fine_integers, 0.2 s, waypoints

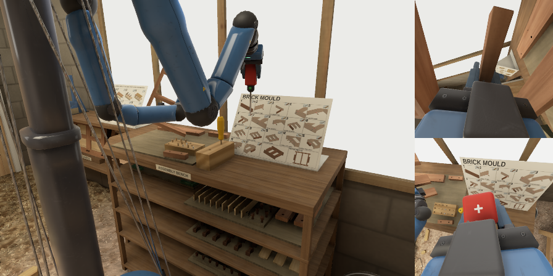R 569 -111 376, 57 34 -74, 51 -86 0, 46. L 567 382 201, 58 82 -2, -39 26 -88, 22. Base. Camera -261 -782 455, 63 72 -30, 74 -67 -3
56920,-11070,37648,-26696,-7390,-10227,4613,56684,38195,20055,-13508,8371,-980,2197,0,0,0

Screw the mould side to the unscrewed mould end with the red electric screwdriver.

57021,-16975,36604,-27170,-6275,-10601,3651,55255,39849,21009,-14502,6340,-1748,12,-12,-1,0
